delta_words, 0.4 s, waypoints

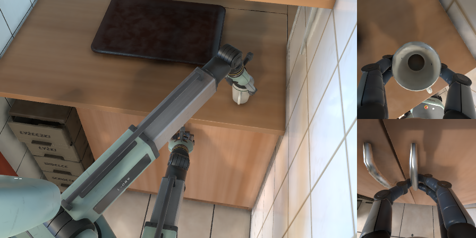R 5 1231 822, 6 56 83, 100 0 -7, 5, tips 0 -16 145, 12 4 145, -12 9 146. L 220 1029 898, 30 90 31, 70 1 -71, 59, tips 0 39 145, 12 -37 147, -12 -38 147. Camera 1945, -1 81 59, 100 1 0

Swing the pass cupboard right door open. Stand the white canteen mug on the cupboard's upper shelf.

R right 0 tipaway 0 close 5t500521491i500490494m500482492 L down 9 near 1 tipaway 0 close 13t500501500i500499500m500499500
